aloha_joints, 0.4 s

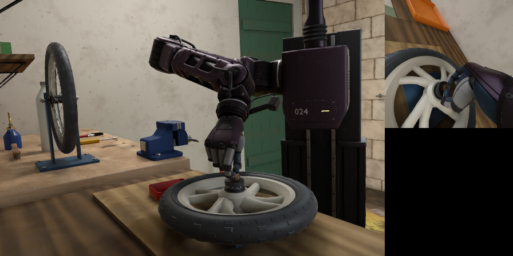R joints 111 40 -118 119 58 -62 88, 502 -94 107, -1 1 -100, 100 5 -1, 6, tips 14 26 90, 15 52 91, 6 37 53, -8 35 48, -18 35 43. Torso joints 637. Base. Camera 1036 119 278, -87 -48 -12, -48 88 -6
[1.929, 0.692, -2.065, 2.076, 1.010, -1.090, 1.533, 0.07, 0.014, 0.026, 0.090, 0.015, 0.052, 0.091, 0.006, 0.037, 0.053, -0.008, 0.035, 0.048, -0.018, 0.035, 0.043, 0.637, 0.000, 0.000, 0.000]

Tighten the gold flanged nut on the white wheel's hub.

[2.085, 0.296, -2.280, 1.897, 1.409, -1.368, 2.368, 0.00, 0.015, 0.033, 0.087, 0.016, 0.044, 0.087, 0.006, 0.037, 0.053, -0.009, 0.036, 0.047, -0.018, 0.035, 0.043, 0.636, 0.000, 0.000, 0.000]
